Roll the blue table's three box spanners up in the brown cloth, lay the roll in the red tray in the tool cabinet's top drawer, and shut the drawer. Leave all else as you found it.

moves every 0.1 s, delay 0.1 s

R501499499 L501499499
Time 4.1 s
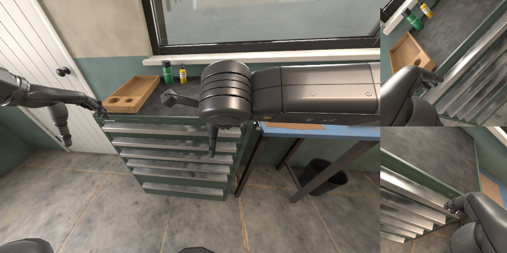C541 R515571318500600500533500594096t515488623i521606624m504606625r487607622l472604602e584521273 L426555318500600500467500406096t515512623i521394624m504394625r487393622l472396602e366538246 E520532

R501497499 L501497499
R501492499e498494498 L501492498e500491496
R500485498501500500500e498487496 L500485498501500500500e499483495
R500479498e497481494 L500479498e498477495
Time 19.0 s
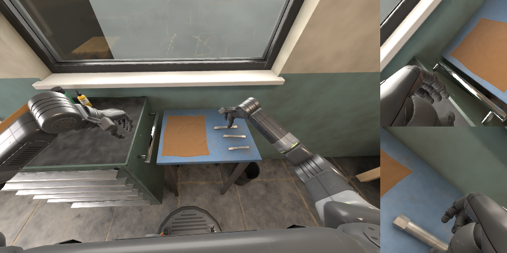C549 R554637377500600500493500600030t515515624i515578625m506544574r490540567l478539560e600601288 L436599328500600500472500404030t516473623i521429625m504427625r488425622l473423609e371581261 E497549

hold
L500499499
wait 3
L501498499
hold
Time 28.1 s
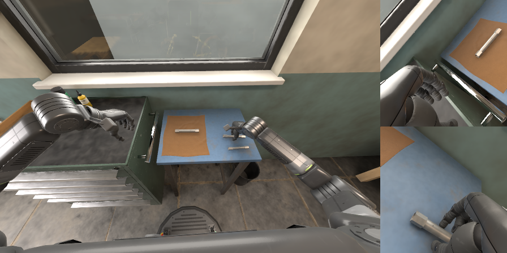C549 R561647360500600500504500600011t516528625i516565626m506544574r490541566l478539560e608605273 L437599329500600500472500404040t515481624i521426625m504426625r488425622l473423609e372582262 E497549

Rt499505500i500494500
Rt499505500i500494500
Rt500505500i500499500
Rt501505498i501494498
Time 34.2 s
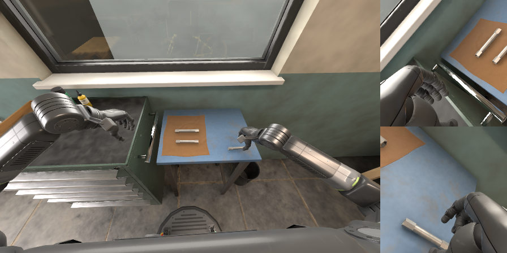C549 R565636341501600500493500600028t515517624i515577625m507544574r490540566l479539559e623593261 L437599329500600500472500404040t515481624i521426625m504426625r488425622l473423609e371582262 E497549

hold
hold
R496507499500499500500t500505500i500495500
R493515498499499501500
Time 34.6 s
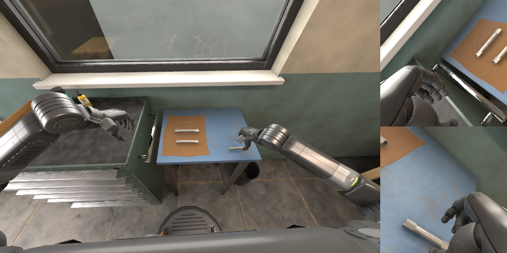C549 R564638341501600500492500600027t515518624i515575626m507544574r490540566l479539559e623593261 L437599329500600500472500404040t515481624i521426625m504426625r488425622l473423609e371582262 E497549

R493519498t500505500i500495500
R496518499t500504500i500495500
R499514500t500504500i500495500
R500509500t500504500i500495500
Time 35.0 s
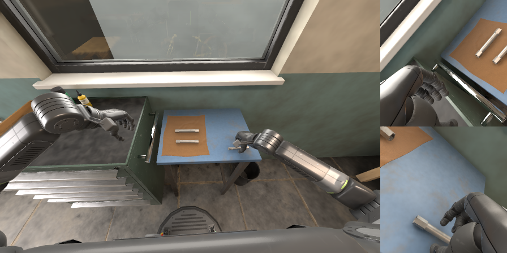C549 R563645340500600499492501600017t515524625i515569626m507544574r490540566l479539559e621597260 L437599329500600500472500404040t515481624i521426625m504426625r488425622l473423609e372582262 E497549

R500505499t500504500i500495500
Rt500505500i500495500
R500499500t499505500i500494500
Rt499505500i500494500
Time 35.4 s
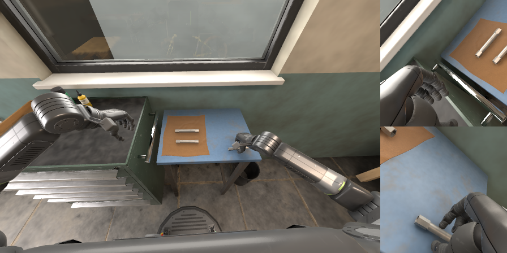C549 R562647340500600499492501600010t516528625i515564626m507544574r490540566l479539559e621598260 L437599329500600500472500404040t515481624i521426625m504426625r488425622l473423609e371582262 E497549

Rt500505500i501494500
Rt500505500i501494500
Rt500505500i501493500
Rt500502499i500497499
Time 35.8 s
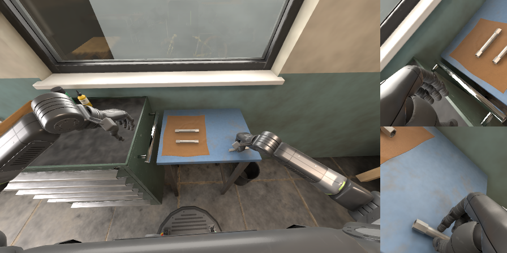C549 R563646340500600499492501600002t515534625i516557627m507544574r490540566l479539559e621597260 L437599329500600500472500404040t515481624i521426625m504426625r488425622l473423609e372582262 E497549

Rt501508497i501491496m500500499r500500499l500500499
Rt502514495i503485493m500500497r500500497l501500497
R500499500t502518494i503483492
R500493500t501512496i501490496m500500497r500500497l501501497
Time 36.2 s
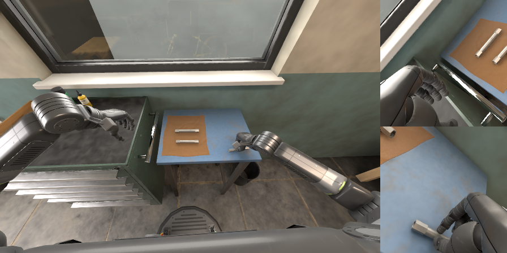C549 R563646340500600500492500600000t515538623i517550624m507544571r490540564l479539557e621597260 L437599329500600500472500404040t515481624i521426625m504426625r488425622l473423609e372582262 E497549

R498486500t500503499i500499499m500500497r500500497
R486477504500501500500t501503499i501498499m500500497l500501498
R471473509t500498502i499503502m499499505r500500504l500499504
R457482512500502500500t500501502i499501502
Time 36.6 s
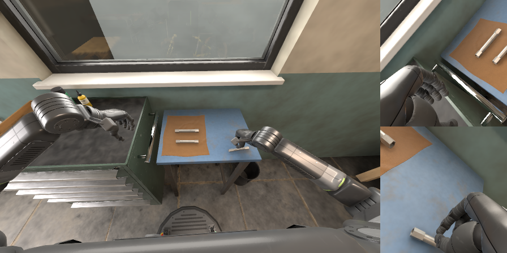C549 R557638342500600499493500600000t515539623i517552625m506543570r491540562l479540556e617599265 L436599329500600500472500404040t515481624i521426625m504426625r488425622l473423609e371582262 E497549

R449492515t500502501i500499501m500500505
R446498515500503500500t500505500l500500501
R447499515t501508497i502491497m500500499r499500499e453518535
R447499515501503500500t501514495i502485495m500500497r500500497l500500498e452513533
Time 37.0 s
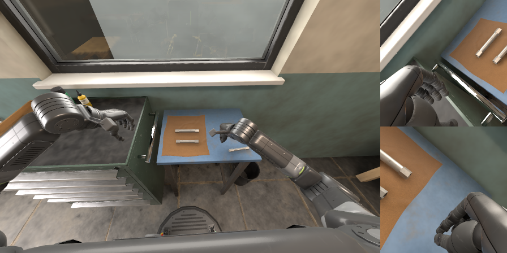C549 R535636348500600499496501600000t515541625i517552626m506543574r490540566l479539559e599609280 L437599329500600500472500404040t515481624i521426625m504426625r488425622l473423609e372582262 E497549

R447499515501503500500t501506498i501493498r500500497l501500497e450509530
R447499515t501505499i501495499m500500497r500500497
R448499515500502500500t501504499i501496499m500500497r500500497l500500498
R447499514500503500500m500500497r500501498l500501498
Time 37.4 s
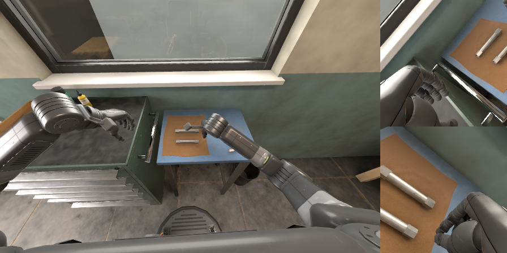C549 R515636354500600500499500600000t514540625i517551625m506543571r490540562l479539557e583612289 L437599329500600500472500404040t515481624i521426625m504426625r488425622l473423609e372582262 E497549

R449501514501503500500t501504498i501498499m500500499l500501499
R460511511i501497499r500501500
R473520507501501500500l500500501
R487522503t500503499i499500500m500500502r500500502l500500502
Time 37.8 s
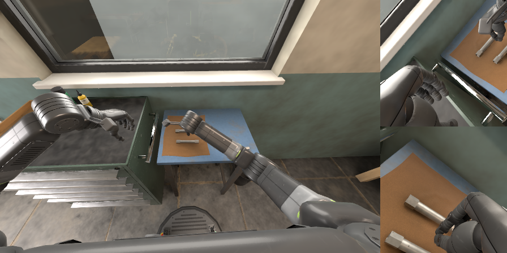C549 R495640360501600500503500600000t515539624i518550625m506543569r491541561l479540555e561612296 L437599329500600500472500404040t515481624i521426625m504426625r488425622l473423609e372582262 E497549

R497519500t500504499
R502511500t500506498i500498499
Rm500500499r499500499l500500499
hold
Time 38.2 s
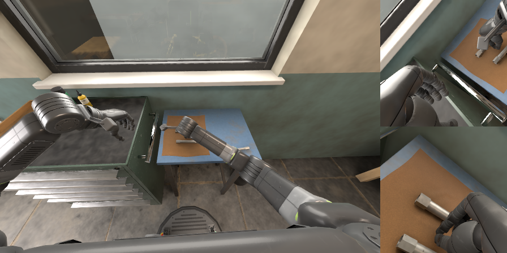C549 R494646360500600500503500600000t514539624i517550625m506543571r490541563l479540557e560614295 L437599329500600500472500404040t515481624i521426625m504426625r488425622l473423609e372582262 E497549

R501499499t501504499i501500500r500500499
Rt501504499i500501500m500500501r500500501l501500501
R501499499
hold
R501498499t500504499i500501500m500500501
hold
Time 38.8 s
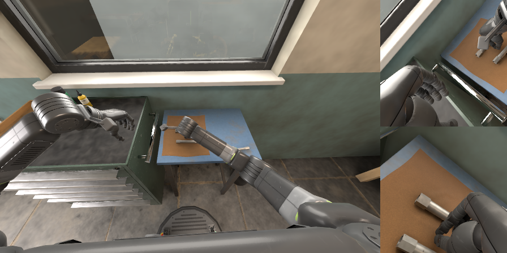C549 R494646360500600500503500600000t514538624i518549625m506543571r490541563l479540557e560614295 L437599329500600500472500404040t515481624i521426625m504426625r488425622l473423609e372582262 E497549

Rr500500501
R502499499t500503499l500499501
hold
hold
hold
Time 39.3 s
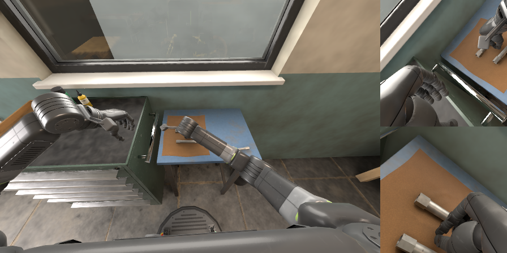C549 R494646360500600500503500600000t514538624i518549625m506543571r490541564l478539557e560614295 L437599329500600500472500404040t515481624i521426625m504426625r488425622l473423609e372582262 E497549

hold
hold
Rl500500499
hold
hold
Rr500500499
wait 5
Ri500502500
hold
hold
hold
hold
Rt500503498
hold
Rt500504499i500501500
R501497499t501505499m500500499l501501500
R501486499t501498500i500508502m500501500e501494506
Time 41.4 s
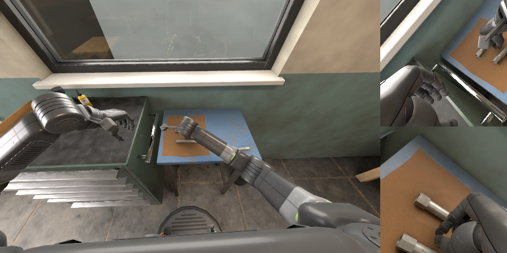C549 R494646360500600500503500600000t514538624i518549625m506543571r490540563l478539557e560614295 L437599329500600500472500404040t515481624i521426625m504426625r488425622l473423609e372582262 E497549

R505475498t500485500i498522503m500500502r500500502l500500502
R520474494500499500500t500477500i498528501m500500503
R537482489t500480500i498520499m500500503r500500502
R549491486500498500500t500490500i499513498l500500501
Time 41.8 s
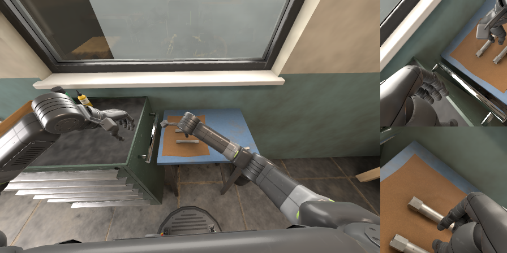C549 R499637358500600500503500600021t514521624i516571628m506543573r490540565l478539559e568612295 L437599329500600500472500404040t515481624i521426625m504426625r488425622l473423609e372582261 E497549

R552497484500497500500i499505499r500500501
R553500484e550498480
R551500485499498500500
R551500485499498500500t501501500l501500500
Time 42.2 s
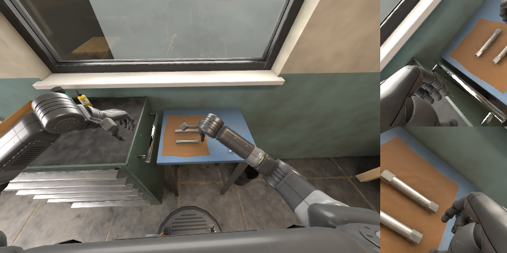C549 R518636353500600501500499600030t514515624i515578626m506544574r490540566l478539559e582612289 L437599329500600500472500404040t515481624i521426625m504426625r488425622l473423609e372582262 E497549

R551501485500497500500i500499499
R552501485
R551500485500498500500t500501500
R551500485499498500500
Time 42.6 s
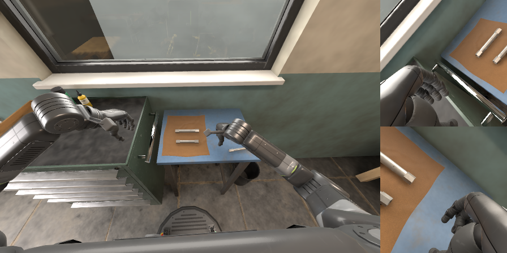C549 R542637346500600501496499600029t515516624i515577625m506544574r490540566l479539559e607606274 L437599329500600500472500404040t515481624i521426625m504426625r488425622l473423609e372582261 E497549

R550500485499498500500e544469467
R541500488500498500500
R529499492
R515500496
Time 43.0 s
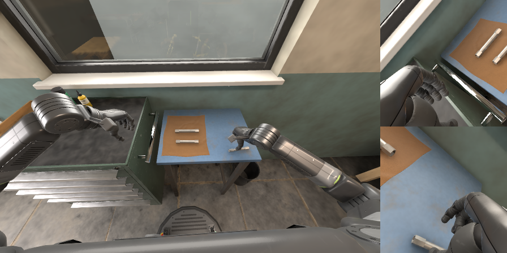C549 R559637341500600500493500600028t515517624i515577625m506544574r490540566l479539559e619597264 L436599329500600500472500404040t515481624i521426625m504426625r488425622l473423609e371582262 E497549

hold
hold
hold
hold
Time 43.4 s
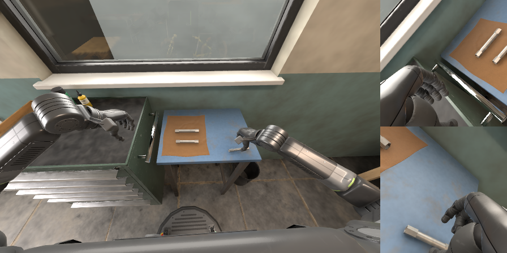C549 R563637340500600500493500600028t515517624i515577625m506544574r490540566l479539559e622594261 L437599329500600500472500404040t515481624i521426625m504426625r488425622l473423609e371582262 E497549

hold
hold
R500500500
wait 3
R499507497500496500500t500505500i500496500
R499515494499494501500
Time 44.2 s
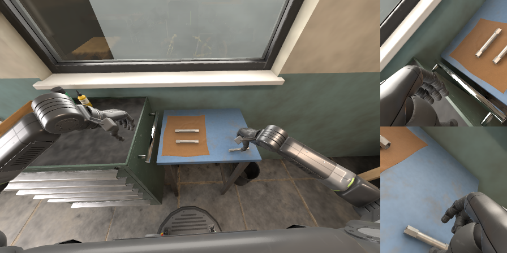C549 R563638340500600500491500600027t515518624i515576625m506544574r490540566l479539559e623594261 L437599329500600500472500404040t515481624i521426625m504426625r488425622l473423609e372582262 E497549

R500519494499495500500i500496500
R500517497500497500500t500504500i500496500
R500513499i500496500
R500509500t500504500i500496500
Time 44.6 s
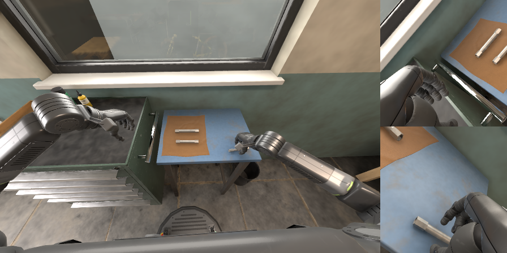C549 R563645338500600500486500599020t515522624i515571625m506544574r490540566l479539559e623595259 L437599329500600500472500404040t515481624i521426625m504426625r488425622l473423609e371582262 E497549

R499504500t500504500i500496500
Rt500504500i500496500
Rt500504500i500496500
Rt500504500i500496500
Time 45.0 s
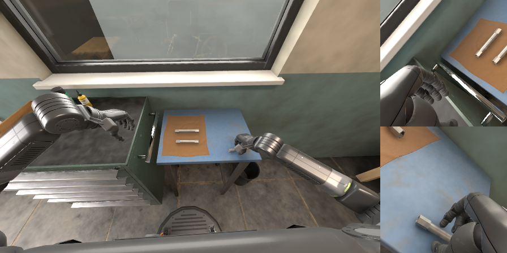C549 R562647338500600500486500599013t515527624i516567625m506544574r490540566l479539559e622596258 L437599329500600500472500404040t515481624i521426625m504426625r488425622l473423609e371582262 E497549

Rt500504500i500496500
Rt500504500i500496500
Rt500504500i500495500
Rt499504500i500495500
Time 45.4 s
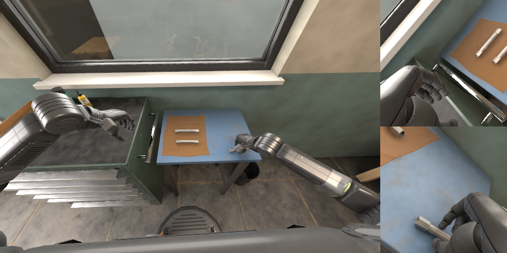C549 R562647338500600500486500599005t516533624i516561626m506544574r490540566l479539559e622596258 L437599329500600500472500404040t515481624i521426625m504426625r488425622l473423609e371582262 E497549

Rt499504500i500495500
Rt500504500i501495500
Rt500501499i500498499
Rt501507498i501492497m500500499r500500499l500500499
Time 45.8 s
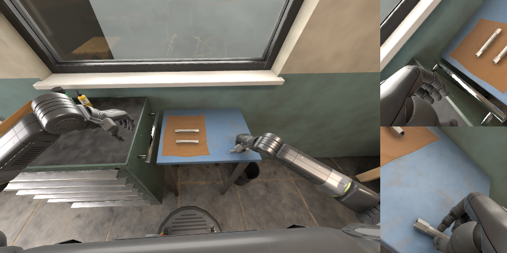C549 R563647338500600500486500599001t515535625i516558626m506544574r490540566l479539559e622596258 L437599329500600500472500404040t515481624i521426625m504426625r488425622l473423609e371582262 E497549

Rt501513495i502486494m500500497r500500497l500500497
Rt502517494i503484494
Rm500500497r500500497l501500497
Rt501508497i501494498m500500497r500500497
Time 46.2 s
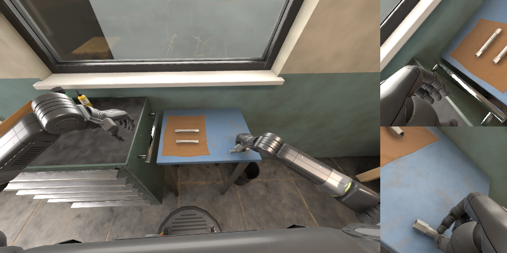C549 R563646339500600500486500599000t515541622i517552624m506544571r490540563l479539556e623595259 L437599329500600500472500404040t515481624i521426625m504426625r488425622l473423609e372582262 E497549

Rt500501500i500498499m500500497l500501498
Rt501500500i500499499r500500498
Rt500495501i499504500m500499500r500501500l500500501
R500500500t500484502i499515502m500499503r500500502
R500492500t500477502i498522502m500500505r500498503l500500503
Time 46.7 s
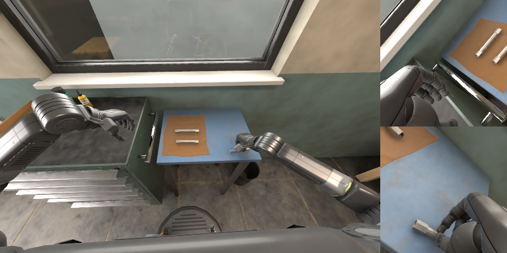C549 R563646338500600500486500599000t515539623i516555624m506543569r490541561l479540555e623595259 L437599329500600500472500404040t515481624i521426625m504426625r488425622l473423609e372582262 E497549

R500481500t500481501i499518501r500499503l500500503
R501477500t500490500l500500502
R501480500m500500501r500500502l500500502
R500488500r500500502
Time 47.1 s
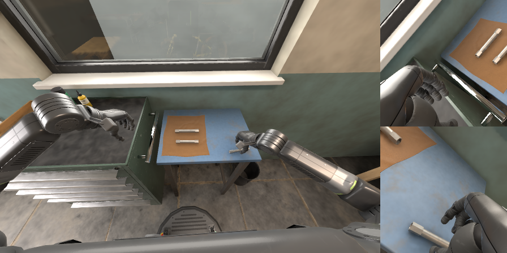C549 R563640338500600500486500599026t515518624i515575625m506544574r490539564l478540558e624593259 L437599329500600500472500404040t515481624i521426625m504426625r488425622l473423609e371582262 E497549

R500495500r500501501l500499501
Rr500501501
hold
R500501500t500503500i500497500
R501507498500498500500t500505500i500495500l501500500
